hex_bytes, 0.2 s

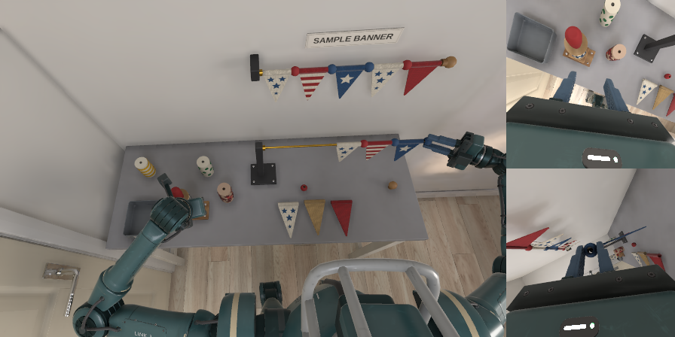R 517 774 438, -87 14 48, 1 97 -26, 23. L -221 748 225, -7 94 35, 98 0 21, 52. Base. Camera 990, -5 91 42, 100 5 0

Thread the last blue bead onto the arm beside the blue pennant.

7C57F78AB800800800FFF800800800800800800873800800800
